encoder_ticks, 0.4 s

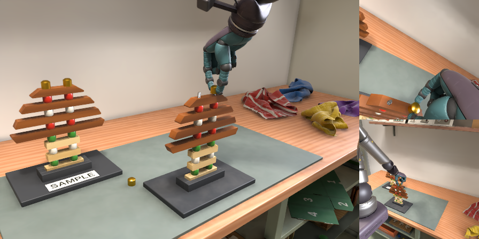R joints -55 26 -47 128 -1 1 34, 469 59 247, 0 0 -100, 97 -26 0, 10, tips 16 28 124, 15 63 125, 7 45 70, -10 42 62, -22 41 56. Torso joints 852. Base. Camera 29 537 394, 71 -62 -33, -64 -77 4
1420,2344,1516,3507,2032,2057,2430,10,16,28,124,15,63,125,7,45,70,-10,42,62,-22,41,56,852,0,0,2048

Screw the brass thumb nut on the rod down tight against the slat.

1420,2344,1516,3507,2032,2057,2430,3,1,34,124,31,58,125,7,45,69,-10,42,62,-22,41,56,852,0,0,2048
